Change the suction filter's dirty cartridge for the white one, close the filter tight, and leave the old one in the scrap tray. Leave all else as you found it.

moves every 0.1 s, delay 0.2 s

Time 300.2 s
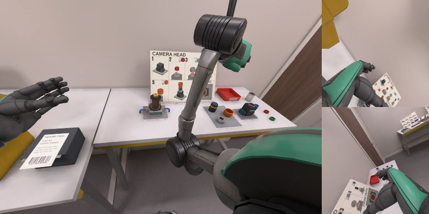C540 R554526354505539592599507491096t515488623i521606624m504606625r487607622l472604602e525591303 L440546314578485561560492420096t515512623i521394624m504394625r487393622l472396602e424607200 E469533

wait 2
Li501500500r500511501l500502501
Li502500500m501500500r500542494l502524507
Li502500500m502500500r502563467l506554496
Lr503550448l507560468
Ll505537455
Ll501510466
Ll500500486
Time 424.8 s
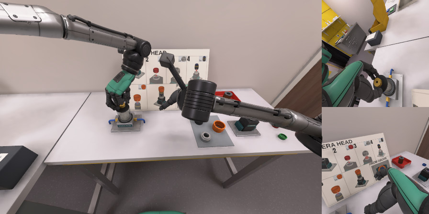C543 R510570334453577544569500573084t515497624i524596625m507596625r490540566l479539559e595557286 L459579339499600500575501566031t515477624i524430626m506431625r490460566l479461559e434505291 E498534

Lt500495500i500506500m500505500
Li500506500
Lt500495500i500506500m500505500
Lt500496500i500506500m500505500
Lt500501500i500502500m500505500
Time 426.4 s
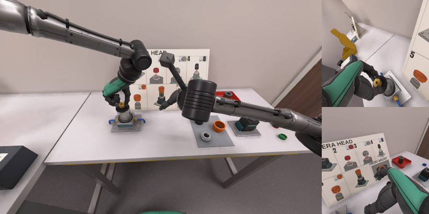C543 R510570334453577544569500573084t515497624i524596625m507596625r490540566l479539559e595557286 L458579339500600500596500472017t515470624i524439625m506438625r490460559l479460554e419499282 E498534

L500498499501557500500
L500498499501557499500r499499499e446526471
L500498499501557499500
L499498500501557500500r500499499l500499499
L499498500501552500500
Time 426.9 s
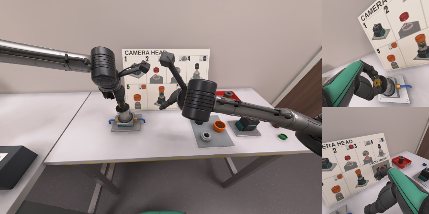C543 R510570334453577544569500573084t515497624i524596625m507596625r490540566l479539559e595557285 L459579339500600499524499403017t515470624i524439625m506437625r490458557l478459552e392509269 E498534

L499498500501546499500
L499497500501543499500
L499497500501542499500e492522498
L499498501500542499500e494530506
L499498501500544499500e501534513
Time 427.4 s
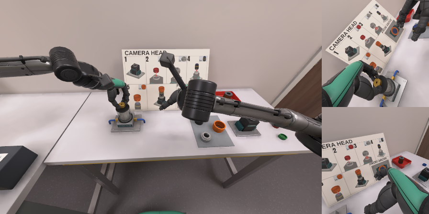C543 R510570334453577544569500573084t515497624i524596625m507596625r490540566l479539559e595557285 L459579338499600500440499420017t515470624i524438626m506437625r490458556l478458551e382520263 E498534

L498498501500548499500
L499498501500553499500
L499498501500556499500
L499498501499557499500
L500498500499557500500t500480493r499499499e540504538
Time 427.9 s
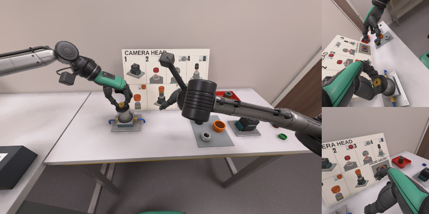C543 R510570334453577544569500573084t515497624i524596625m507596625r490540566l479539559e595557286 L458579339499600500400499496017t516470624i524438626m506437625r490458556l478458551e388532274 E498534

L500499500499557500500e545497536
L500499500500557500500
L500499500500556500500e545495526
L500499500500554501500e542491521
L500499500500548501500e536480514
